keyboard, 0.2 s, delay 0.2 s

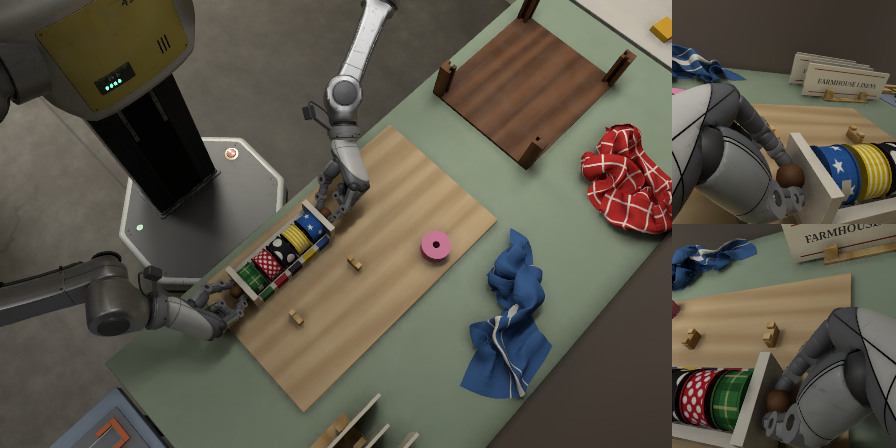R -188 1036 242, 46 62 63, 67 22 -71, 9, tips 15 32 134, 17 67 135, 7 47 72, -11 44 63. L -14 1036 412, -47 64 -61, -68 18 72, 9, tips 16 -32 134, 17 -68 135, 7 -47 71, -11 -45 62. Base. Camera 1093, 0 94 35, 100 0 0

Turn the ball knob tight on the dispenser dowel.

R> d1 i6 j6 x9 middle 0 1 -1 ring 0 1 -1 L> a1 r1 k6 l6 x9 ring 0 -1 0
